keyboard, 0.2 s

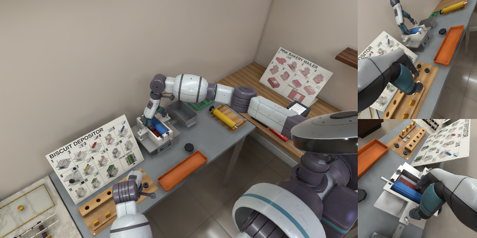R -84 1049 970, 27 94 23, -72 35 -60, 73, tips 21 12 153, 34 106 155, 9 104 154. L -147 1059 528, 0 100 0, 6 0 -100, 11, tips 21 -36 153, 23 -80 155, 9 -54 93. Base. Camera 2052, 3 73 68, 100 -4 0

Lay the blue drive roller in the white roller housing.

R> r2 z9 index 0 -1 0 middle -1 2 0
